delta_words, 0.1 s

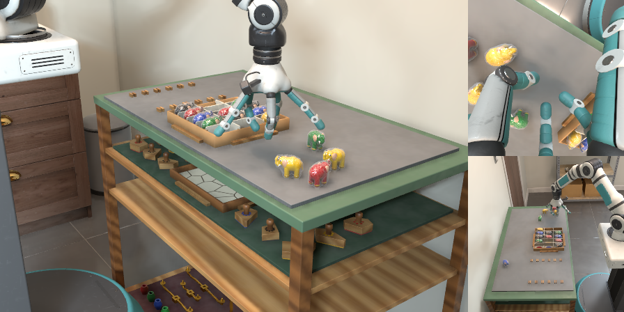R 68 432 1207, 0 100 1, -14 -1 99, 42, tips 0 -29 146, 108 -35 133, 17 23 147, -17 23 146, -113 -37 129. Base. Camera 522, 0 38 92, 100 0 0

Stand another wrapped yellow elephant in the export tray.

R right 34 down 1 near 44 cw 9 close 1t500500500i504499496m500500500r500500500l501500501 B500500500
